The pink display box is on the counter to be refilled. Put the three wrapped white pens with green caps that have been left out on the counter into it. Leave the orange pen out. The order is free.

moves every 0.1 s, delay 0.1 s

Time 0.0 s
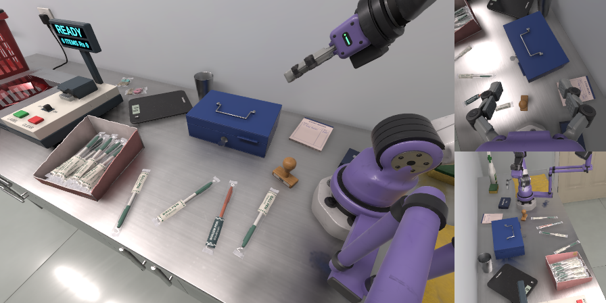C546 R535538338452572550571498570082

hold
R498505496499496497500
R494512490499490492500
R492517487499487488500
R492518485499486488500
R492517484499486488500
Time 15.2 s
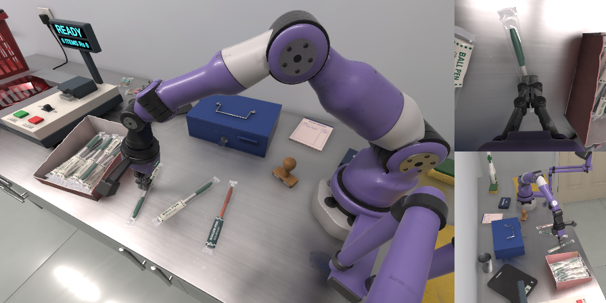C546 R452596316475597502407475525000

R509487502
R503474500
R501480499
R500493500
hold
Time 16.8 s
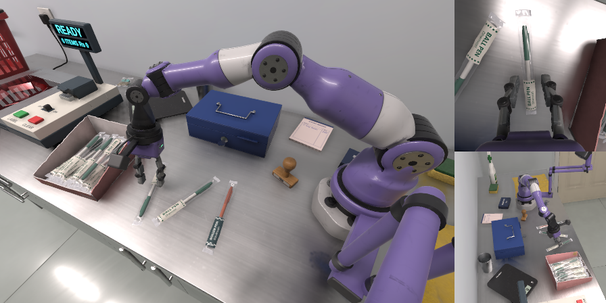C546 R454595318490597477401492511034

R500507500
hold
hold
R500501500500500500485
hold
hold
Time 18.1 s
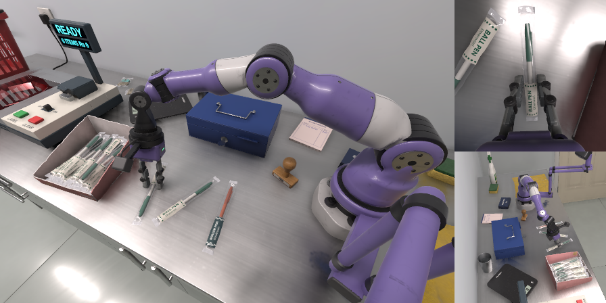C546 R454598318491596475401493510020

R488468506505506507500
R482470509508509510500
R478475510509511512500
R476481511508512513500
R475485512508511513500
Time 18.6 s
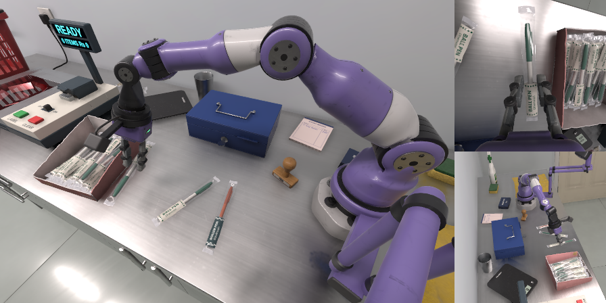C546 R446582322472595489406475523020

R475488513507511513500
R475491512507511514500
R474493512507511515500
R473494513506510515500
R473496514505510515500
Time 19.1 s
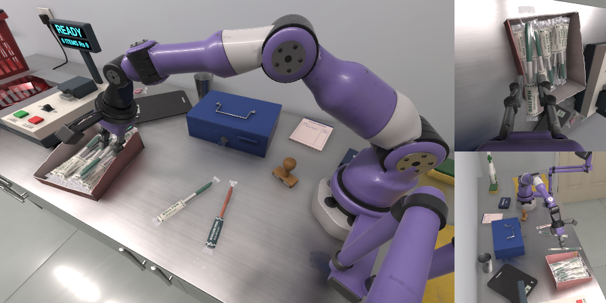C546 R432577328448585509422449537020

R471498514505510516500
R469499515504509516500
R470501515503507514500
R473502513503505511500
R484502507502503506500
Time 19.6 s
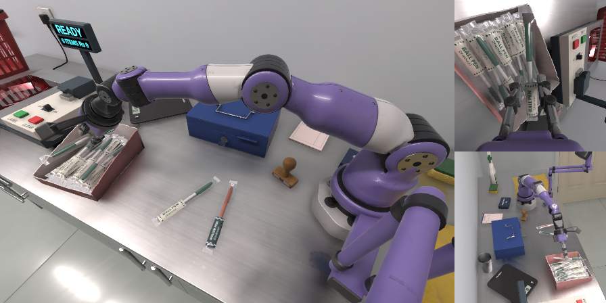C546 R416576336430568524445428543020

R494501502
hold
hold
R500512500500500501500
R500523500
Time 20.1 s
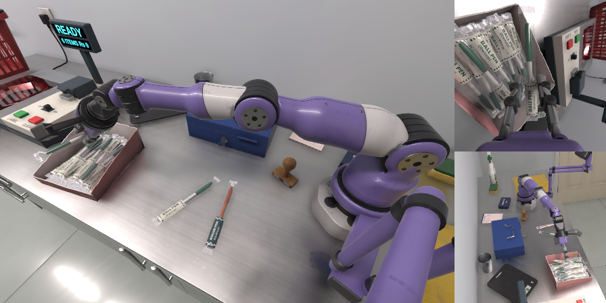C546 R413578337428565526449426543020

R500522500
R500516500500500500506
R500509500
R500503500
hold
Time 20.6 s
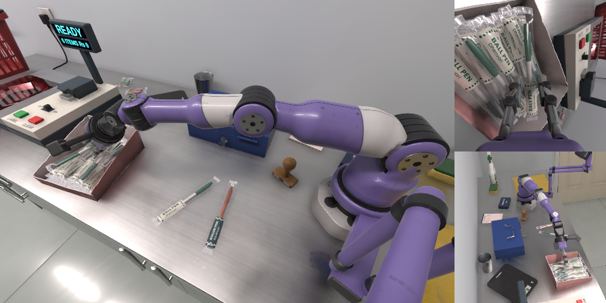C546 R413586338428564526449426543026

hold
hold
R508489497499500499500
R518478494497500498500
R530478490494501495500
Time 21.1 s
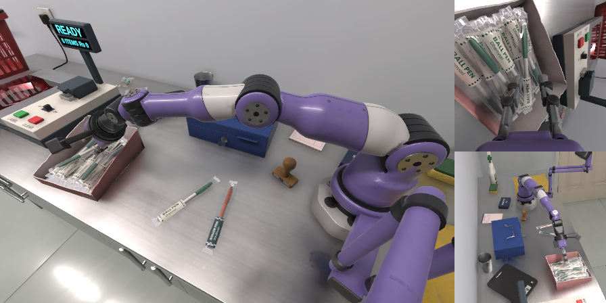C546 R415582337429565525448427544026

R542484486491502492500
R548491484489502491500
R549496484487502489508
R549500484487502488500
R549502483487502488500
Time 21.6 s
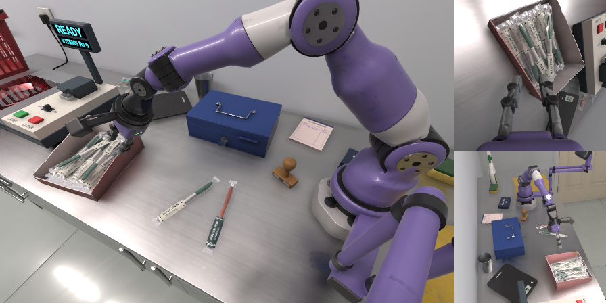C546 R439576329440579514440445558026

R548504483486502487500
R548506484486503487500
R549509484487503487500
R549511484488503487500
R546514484489502488500
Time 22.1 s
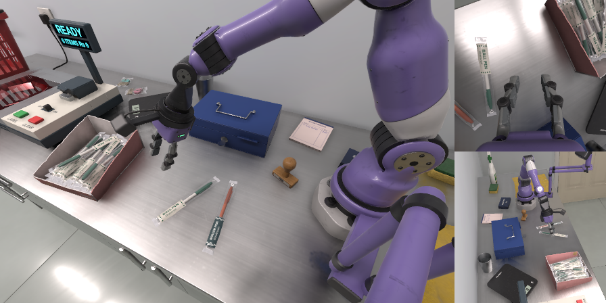C546 R469580319462592494434477572034

R542516485491502490500
R532517488493502493500
R522517491496501495500
R512512495498500497500
hold
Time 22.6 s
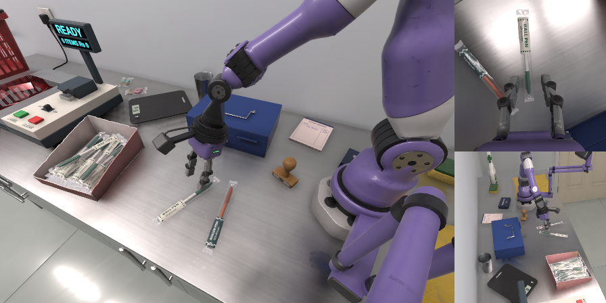C546 R484588314472595485434492575034

hold
hold
R499512499
R498524499
R498524499500499499500
R499517499
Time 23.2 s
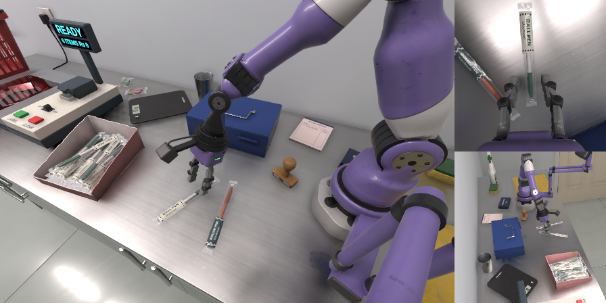C546 R483595313473595484434493575034

R500509499
hold
hold
R500501500500500501484
hold
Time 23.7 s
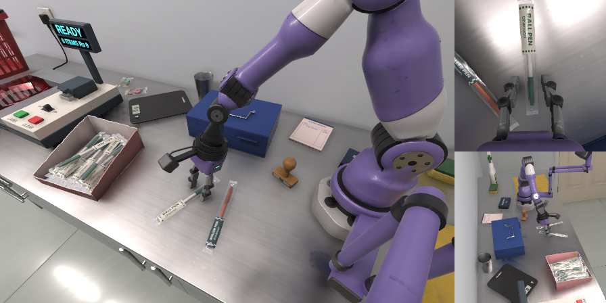C546 R483598313473595484433494574034

hold
hold
hold
hold
hold
hold
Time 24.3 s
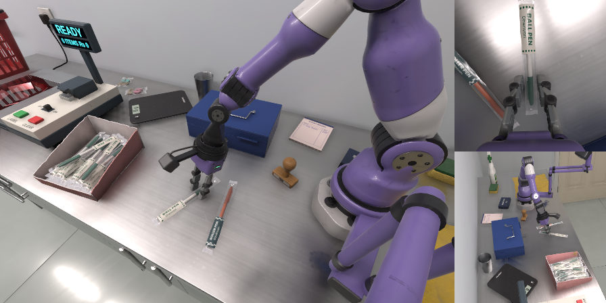C546 R483598313473595484433493574020

hold
hold
R495487501
R489473504501500501500
R477466509504499504500
R464466514506497507500
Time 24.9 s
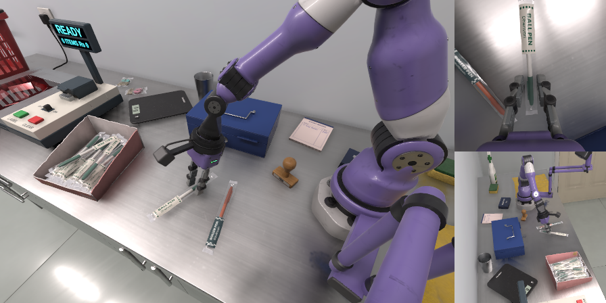C546 R480591314471595485433491574020

R455472517508496510500
R451479519509496511500
R449484520510497511500
R448488520511497511500
R447492520511496512500
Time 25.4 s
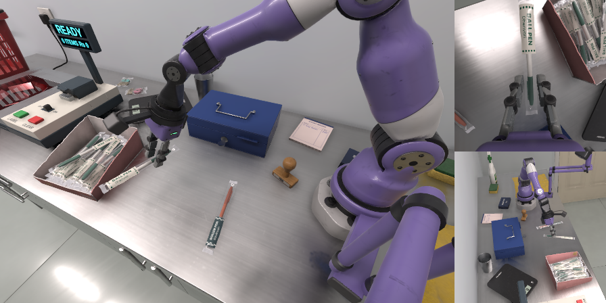C546 R457579323457590496432470567020

R447494521511496512500
R448496521510497511500
R451498519509498509500
R462500515507499507500
R473501510504499505500
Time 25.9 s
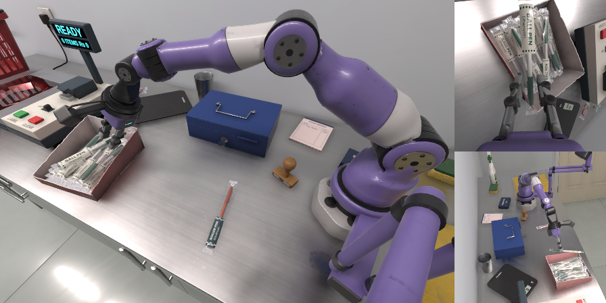C546 R428576334441580509436447555020

R480501508502499503500
R490501505
R497501501501500501500
R499500500
hold
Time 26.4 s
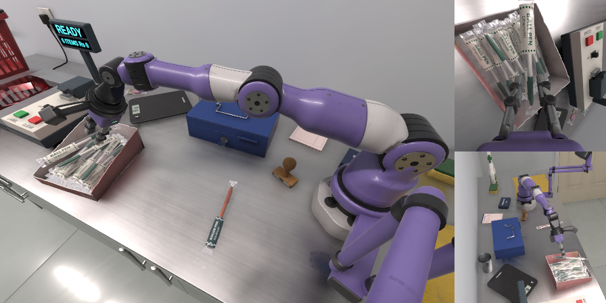C546 R420576337438577512437442552020

R500503501
R500512500
R500518500
R499518500
R500515500
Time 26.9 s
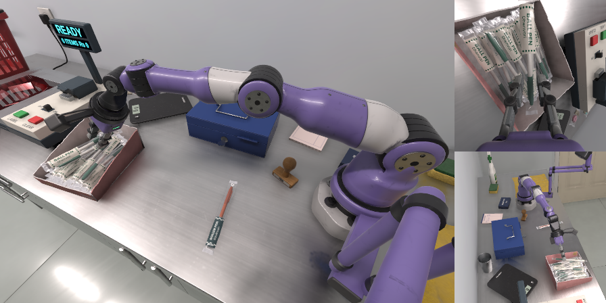C546 R420581337437577512438442552020

R500513500
R500509500500500500507
R500505500
hold
hold
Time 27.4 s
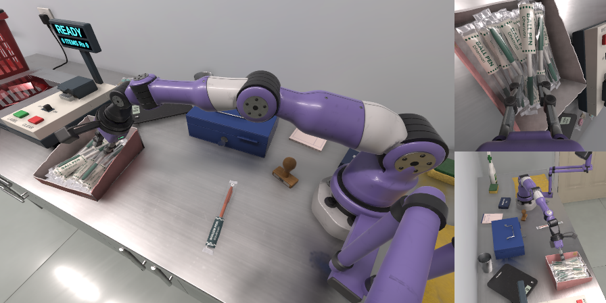C546 R420587337437577512438441552020

hold
hold
hold
hold
R503485499
R508470498500500499500
